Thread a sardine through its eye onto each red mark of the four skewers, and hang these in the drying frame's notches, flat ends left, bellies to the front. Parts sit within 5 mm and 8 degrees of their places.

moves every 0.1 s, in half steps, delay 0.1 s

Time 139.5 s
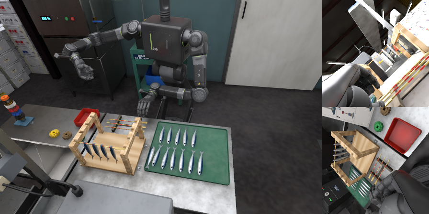C543 R390646480588495453486592464016t515525624i515569625m507543574r490540566l478539559e373638586 L457708451480564426533576556025t515473624i521433625m504434625r487433621l472431609e551693476

L500504496500498500500
L499510492
L496520484500496500500
L494526481500496500500
L491528477502496500500
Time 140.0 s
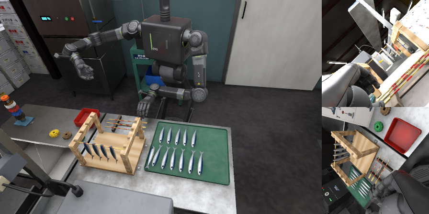C543 R390646480588495453486592464016t515525624i515569625m507543574r490540566l478539559e373638586 L457711449481564425532576557025t515473624i521433625m504434625r487433621l472431609e550693476

L493526477
L498518482
L501510488
hold
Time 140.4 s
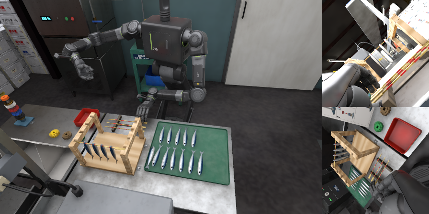C543 R390646480588495453486592464016t515525624i515569625m507543574r490540566l478539559e373638586 L455716445482565426532575558025t515473624i521433625m504434625r487433621l472431609e549693476

L502500498
hold
Lt500496500i500504500m500504500r500504500l500505500
hold
Lt500496500m500504500r500504500l500505500
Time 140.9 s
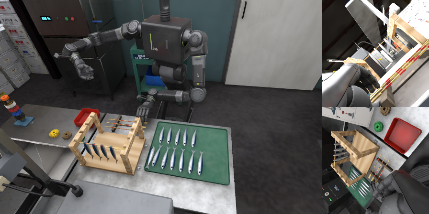C543 R390646480588495453486592464016t515525624i515569625m507543574r490540566l478539559e373638586 L455716444482565426532575558021t515471624i521435625m504436625r487435621l472433609e549693476

Lt500497500i500504500m500504500r500505500l500505500
Lt500497500i500504500m500504500l500505500
Lt500497500i500504500m500504500r500505500l500505500
Lt500497500i500504500m500505500r500505500l501505500
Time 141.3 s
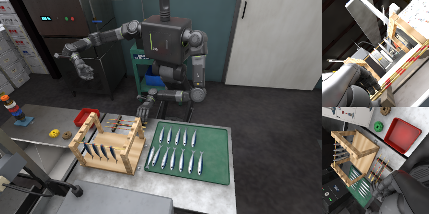C543 R390646480588495453486592464016t515525624i515569625m507543574r490540566l478539559e373638586 L455716444482565426532575558012t515467624i521440625m504441625r487440621l472440609e549693476

Lt500496500i500504500m500504500r500505500l501505500
Li500504500m500505500r500505500l500505500
Lt500496500i500505500m500505500r500505500
Lt500496500i500499500
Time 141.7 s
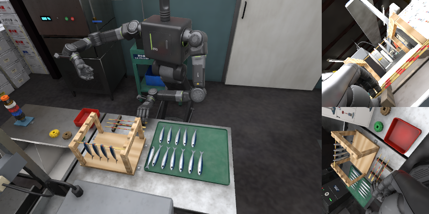C543 R390646480588495453486592464016t515525624i515569625m507543574r490540566l478539559e373638586 L455716444482565426532575558004t516464624i521443626m504446625r487446622l472446609e549693476

Lt499496500i500499500
Lt500495498i500505498m501501499r500504500l500503500
Lt501487495i499512496m501503498r500503500
Lt502481492i499515495m501506497
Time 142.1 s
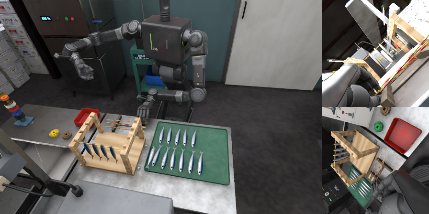C543 R390646480588495453486592464016t515525624i515569625m507543574r490540566l478539559e373638586 L455716444482565426532575558000t515461624i521443626m504448625r487450622l472448609e549693476

Lt502482492i499513495
L502494502t501485494i499511496r500501500
L502484502t501486495r501503499
L502468504e497496490
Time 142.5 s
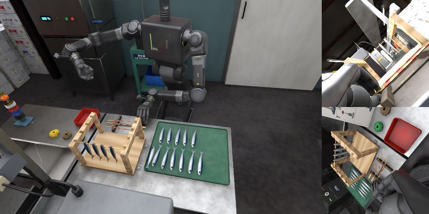C543 R390646479588495453486592464016t515525624i515569625m507543574r490540566l478539559e373638586 L455715444482565426532575558000t516460623i521445625m504448625r487451622l472450609e549693476

L503450506l500501500e499494488
L503448506e497494490
L502456504e497496494
L502474502e498498496
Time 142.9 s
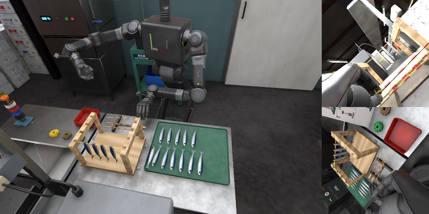C543 R390646480588495453486592464016t515525624i515569625m507543574r490540566l478539559e373638586 L455707446482565426532575558000t516460624i520445625m504449625r488452622l472450609e549692474

L502488502e498500498
hold
hold
hold
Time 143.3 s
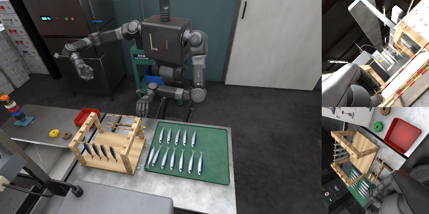C543 R390646480588495453486592464016t515525624i515569625m507543574r490540566l478539559e373638586 L455705446482565426532575558000t516460624i520445625m504449625r488452622l472451609e549692474

L502498500498502502500
L502496500497508506500
L502490498493516511500
L500486496490522515500
L499482494488530521500
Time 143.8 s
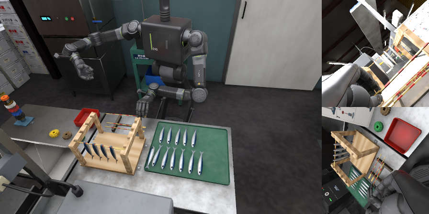C543 R390646480588495453486592464016t515525624i515569625m507543574r490540566l478539559e373638586 L455703446474561425532579553000t516460624i520445625m504449625r488452622l472451609e553690471

L497478494485538526500
L497474492485544526500t501484493
L497472492485546526500e547454455
L497470490485546526500t501481492i500512495m500506497e539452454
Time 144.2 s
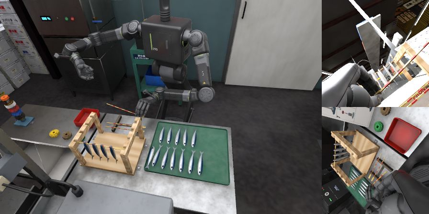C543 R390646480588495453486592464016t515525624i515569625m507543574r490540566l478539559e373638586 L453699445446547431530588537000t516460624i520445625m504449625r488452622l472451609e563683464

L497468490485548526500t502480491i500514494r500502499
L497464490486550524500t501482493i500512495
L497458490488552521500t501484494i499510496m501505497
L497454490488552519500t501482492i498511495
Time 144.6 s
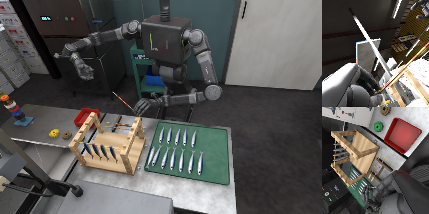C543 R390646479588495453486592464016t515525624i515569625m507543574r490540566l478539559e373638586 L451691444419530450523595518000t516460624i522445625m504449625r487452622l472451609e568674455

L497452488490552519500t500484493i498510496
L497448488490552517500t500485495e491438453
L499446488490554515500t500486495e483436452
R502498500 L499444490489554513500e477436456
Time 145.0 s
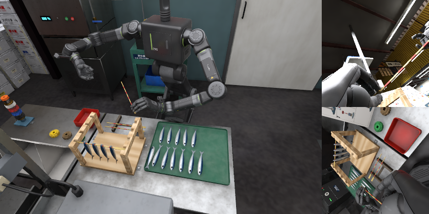C543 R390646479588495453486592464016t515525624i515569625m507543574r490540566l478539559e373638586 L449681443403516480515599504000t516460624i521445625m504449625r488453621l472451609e567662446

L499444490491554511500e469440459
L497438490491554509500
L499438490491556507500
L499432492488556505500
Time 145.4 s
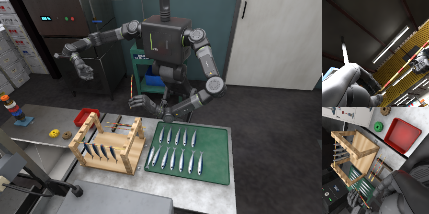C543 R390646479588495453486592464016t515525624i515569625m507543574r490540566l478539559e373638586 L448670442402508515507599493000t516460624i521445625m504449625r488453621l472451609e560650439

L499432494488554503500
L501430494488554501500
L502430496490554499500
L502428498490554497500e428446488
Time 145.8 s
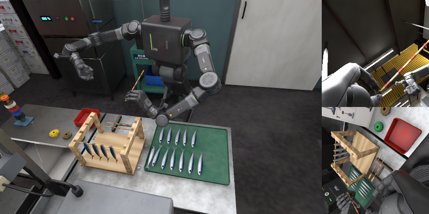C543 R390646479588495453486592464016t515525624i515569625m507543574r490540566l478539559e373638586 L448657441414509550500599483000t516460624i521445625m504449625r488453621l472451609e549640434

L502430500490552497500t500484494e423450492
L504438500490544497500t500485494
L504450502492536499500t500483493i499511496
L504464502494524499500t500485494
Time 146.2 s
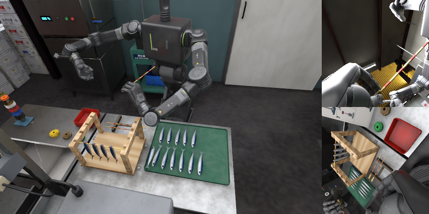C543 R390646479588495453486592464016t515525624i515569625m507543574r490540566l478539559e373638586 L449644442435515575496597476000t516460624i521445625m504449625r488453621l472451609e536632434

L502478504496514500500t500486494i500510496
L502488502498506500500
L504494502m500504498
hold
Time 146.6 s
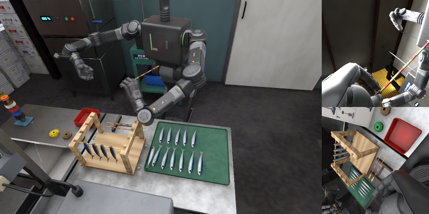C543 R390646479588495453486592464016t515525624i515569625m507543574r490540566l478539559e373638586 L449640443442517580494596474000t516460624i522445625m504449625r488453621l472451609e533630434

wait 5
L504498502
hold
hold
hold
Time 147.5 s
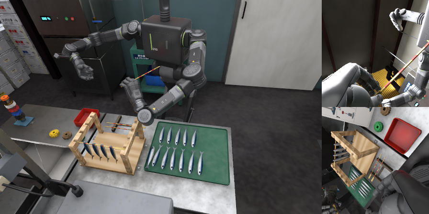C543 R390646479588495453486592464016t515525624i515569625m507543574r490540566l478539559e373638586 L450641443442517580494597475000t516460624i522445625m504449625r488453621l472451609e533630434

Le504524502
Le511542505
L504498502e509550505
Le507546507
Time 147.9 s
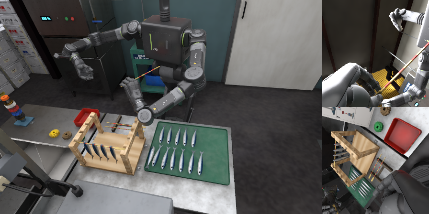C543 R390646479588495453486592464016t515525624i515569625m507543574r490540566l478539559e373638586 L449640443442517580494596475000t516460623i522445625m504449625r488453621l472451609e535636435

L502498502e501546510
Le499546512
Le498544514
Le494544515
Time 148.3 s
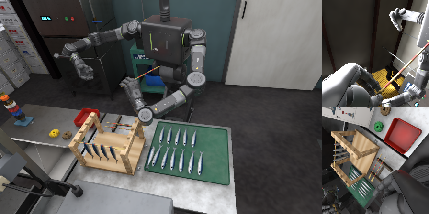C543 R390646479588495453486592464016t515525624i515569625m507543574r490540566l478539559e373638586 L449640443442517580494596474000t516460624i522445625m504449625r488453621l472451609e536645437

Le492544517
L504498502502500500500e488544517
Le486540518
Le484538520
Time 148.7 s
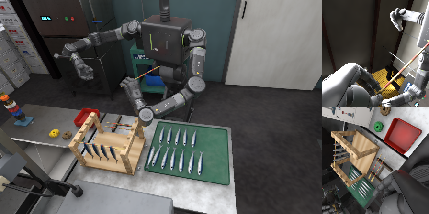C543 R390646479588495453486592464016t515525624i515569625m507543574r490540566l478539559e373638586 L449640443442517580494597475000t516460623i522445625m504449625r488453621l472451609e534654441

Le478538522
Le476536523
Le473534525
Le469532526
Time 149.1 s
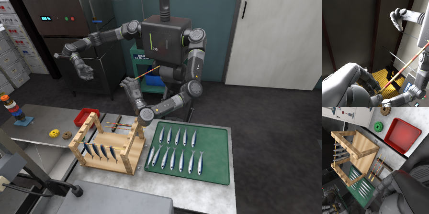C543 R390646479588495453486592464016t515525624i515569625m507543574r490540566l478539559e373638586 L450640443442517580494597475000t516460623i522445625m504449625r488453621l472451609e530661445

Le467528526
Le465526526
Le463522526
Le468516522
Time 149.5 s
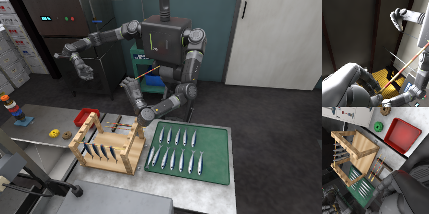C543 R390646479588495453486592464016t515525624i515569625m507543574r490540566l478539559e373638586 L450640443442517580494597475000t516460623i522445625m504449625r488453621l472451609e524667451

hold
hold
Lt499486495r501503499
hold
hold
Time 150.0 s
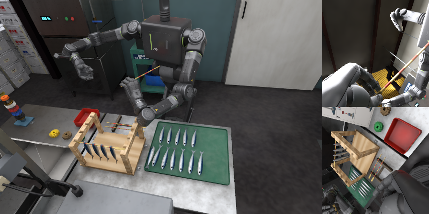C543 R390646479588495453486592464016t515525624i515569625m507543574r490540566l478539559e373638586 L450640443442517580494597475000t516461624i522446625m504449625r488453621l472451609e522668453

B500501500
B499504499
B497511499
B495518498
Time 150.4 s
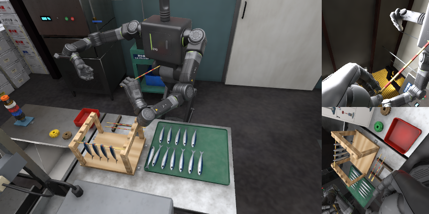C543 R390646479588495453486592464016t515525624i515569625m507543574r490540566l478539559e375638586 L450640443442517580494597475000t516461624i522446625m504449625r488453622l472451609e524668452

B493525498
L510498499 B491532497
B489538496
B487544495
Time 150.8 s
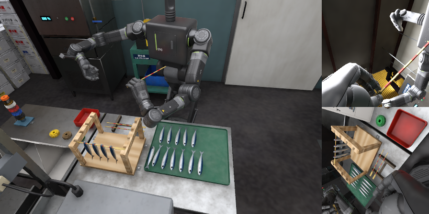C543 R402646477588495452486592464016t515525624i515569625m507543574r490540566l478539559e389638584 L462640440443517580494597475000t516461624i522446625m504449625r488453622l472451609e536668448

B486549495
B485553495
B484558494
B483561494
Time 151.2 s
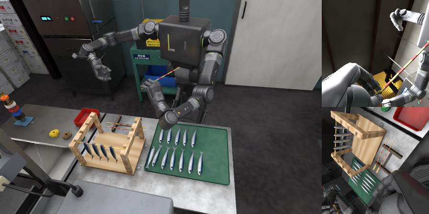C543 R423646473587495451485592464016t515525624i515569625m507543574r490540566l478539559e413638580 L482640435444517581493597475000t516461624i522446625m504449625r488453622l472451609e558668442

B482565494
B481567493
B481568493
B480571493
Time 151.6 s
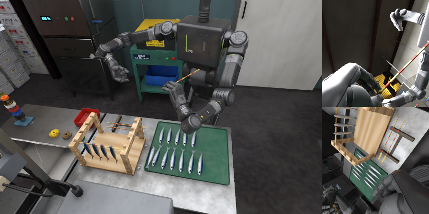C543 R450646467586495449484592465016t515525624i515569625m507543574r490540566l478539559e442638574 L508640428446517582493597476000t516461624i522446625m504449625r488453622l472451609e585668433

B480570493
B480569493
B481568493
B482566493
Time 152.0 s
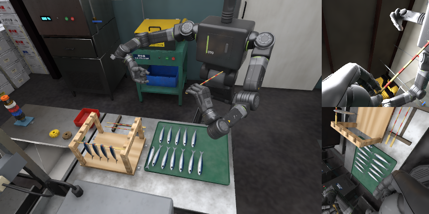C543 R479646460585495447483592465016t515525624i515569625m507543574r490540566l478539559e473638567 L537640419448517583492597476000t516461624i522446625m504449625r488453622l472451609e612668423

B482564493
B483561494
B484557495
B485553495
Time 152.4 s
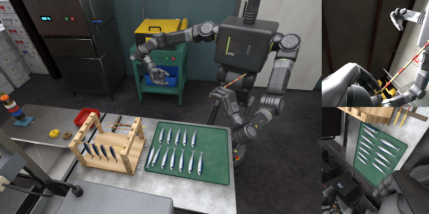C543 R505646453584495446483592465016t515525624i515569625m507543574r490540566l478539559e501638560 L561640412449517585492597476000t516461624i522446625m504449625r488453622l472451609e637667414

B487547495
B488542495
B490536496
B492529497
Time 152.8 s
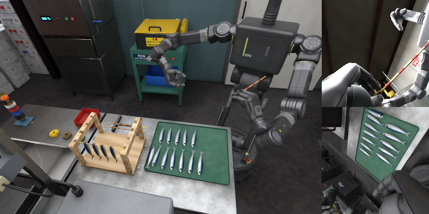C543 R524646448583495444482592466016t515525624i515569625m507543574r490540566l478539559e520638556 L580640405450517585491597476000t516461624i522446625m504449625r488453622l472451609e654667407

B493523498
B495517498
B497510499
hold
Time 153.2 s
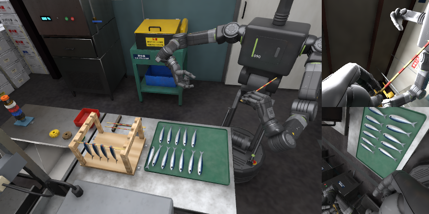C543 R533646445583495444482592466016t515525624i515569625m507543574r490540566l478539559e528638554 L588640402451517586491597476000t516461624i522446625m504449625r488453622l472451609e661667405

hold
hold
hold
hold
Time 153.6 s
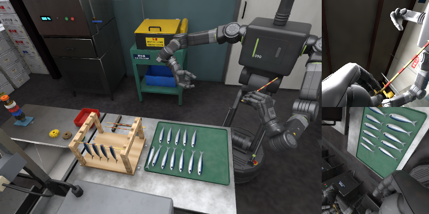C543 R532646446583495444482592466016t515525624i515569625m507543574r490540566l478539559e528638554 L588640403451517586491597476000t516461624i522446625m504449625r488453622l472451609e661667405

hold
hold
hold
Lt500485495i499509497r500503498
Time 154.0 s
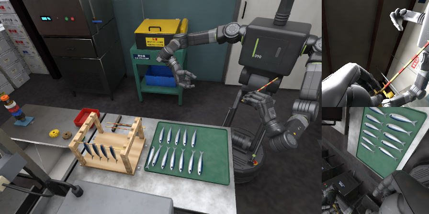C543 R533646445583495444482592466016t515525624i515569625m507543574r490540566l478539559e528638554 L588640403451517586491597476000t516461624i522446625m504449625r488453622l472451609e661668405

hold
hold
R502504496503500506500
R501514490505502513500
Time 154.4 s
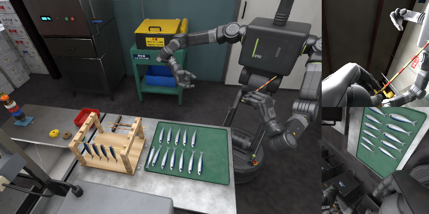C543 R533646445583495444482592466016t515525624i515569625m507543574r490540566l478539559e528638553 L588640403451517586491597476000t516460624i522445626m504449625r487454621l472451609e661668405

R496534480511504523500
R493550471516508535500
R492566463521510546500
R491576457524510552500
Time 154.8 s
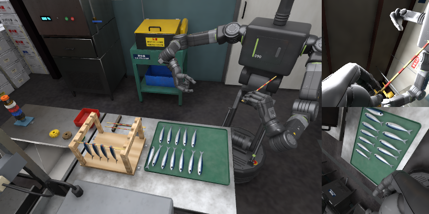C543 R531655441580515442464590475016t515525624i515569625m507543574r490540566l478539559e527639549 L588640403451517586491597476000t516460624i522445626m504449625r487454621l472451609e661668405

R489584453524510556500
R491586455524512558500
R491588455523512560500
R493586456522512558500
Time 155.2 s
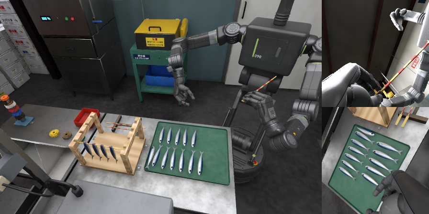C543 R527674432563553443432573493016t515525624i515569625m507543574r490540566l478539559e525642538 L588640403451517586491597476000t516460624i522445626m504449625r487454621l472451609e661668405

R495588458522512558500
R498588460520514558500
R500588462519514560500
R500586466519514560500e523538419
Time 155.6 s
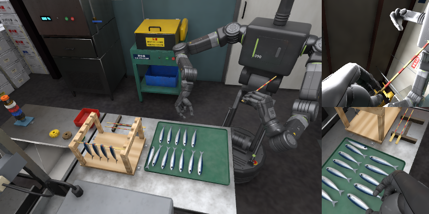C543 R524692424532580449409542507016t515525624i515569625m507543574r490540566l479539559e527648523 L588640403451517586491597476000t516460624i522445626m504449625r487454621l472451609e661668405

R503578472516512555500e526536423
R504566477513510547500e527534435
R505548487510508533500
R503530494504506522500
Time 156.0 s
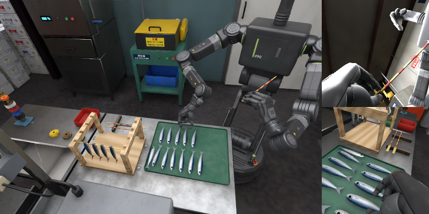C543 R523708418499590457402507517016t515525624i515569625m507543574r490540566l479539559e532655511 L588641403451517586491597476000t516460624i522445626m504449625r487454621l472451609e661668405

R502512498501504512500
R504504500
Lt499485494i498510496m500503499
hold
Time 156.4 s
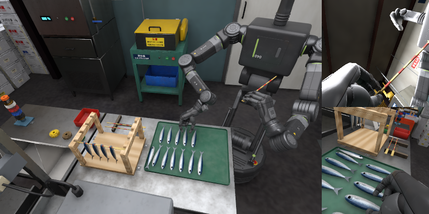C543 R523710418492590458402500519016t515525624i515569625m507543574r490540566l479539559e533656509 L588640403451517586491597476000t516460624i522445626m504449625r487454621l472451609e661668405

hold
hold
hold
R500498502
hold
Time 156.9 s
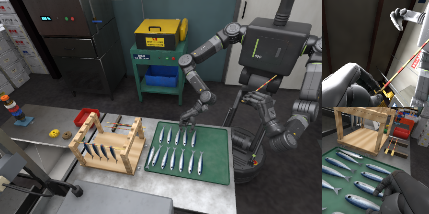C543 R523711418492591458402500519016t515525624i515569625m507543574r490540566l478539559e533656509 L588640403451517586491597476000t516460624i520445626m504449625r487454621l472451609e661668405

hold
hold
R502506502
R502518502
R502530502
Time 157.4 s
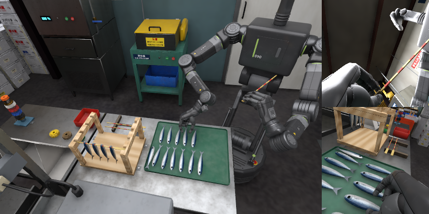C543 R523712418492591458402500519016t515525624i515569625m507543574r490540566l478539559e534657509 L588640403451517586491597476000t516460624i520445626m504449625r487454621l472451609e661668405

R500534502
R502528502
R502520502t500502500i500497500
Rt500504500i500495500
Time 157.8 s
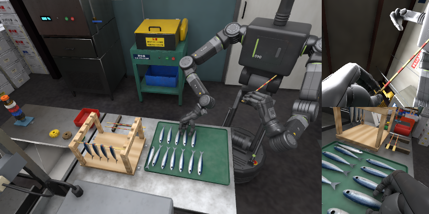C543 R523719418492591458402500519016t515525624i515568625m507543574r490540566l478539559e535660509 L588640403451517586491597476000t516460624i520445626m504449625r487454621l472451609e661668405

Ri500495500
Rt500504500i501495500
Rt500504500i501495500 Lt499486494i500511495m500504498r501501499
Ri501495500
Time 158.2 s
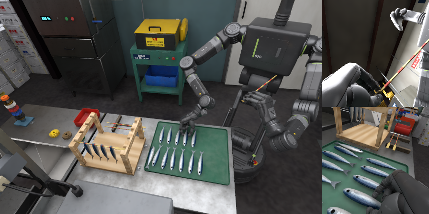C543 R523719418492591458402500519010t516528624i516563626m507543574r490540566l479539559e535660509 L588640403451517586491597476000t516460624i521445626m504449625r487453621l472451609e661668405

Ri500496499
Rt500512497i501488496m500500498r500500498l500501498
Rt501520493i503481492m500500497r500500497l501500497
Rt502523492i504479492m500500497l501501497
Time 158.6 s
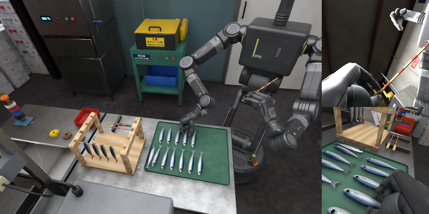C543 R523719418492591458402500519008t516529624i516560625m507544572r490540564l479539558e535660509 L588640403451517586491597476000t516461624i521446625m503449625r488453621l472451609e661668405

Rt502523492i504479492m500500497r500500497l501501497
R502494500m500500497r500500497
R504484502500498500500m500500497l500500498 Li499509496m501503498r500501499
R512470503499496494500t501518494i501482493m500500497r500500497l500500498e488482505
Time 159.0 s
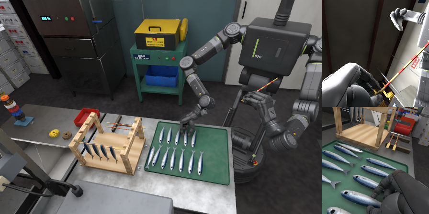C543 R523718418492591458402500519006t515531624i518560625m507544569r490540561l479540555e535660509 L588640403451517586491597476000t516461624i521445625m503449625r488452621l472451609e661668405

R525456505499492488500t502511497i500488496m500500497l500500498
R545448509497484476500t502509498i499490497m500500497r500501497l500501498
R566446515498476464500m500500497l500501498
R583446519495470456500t502512497i501488496m500500497
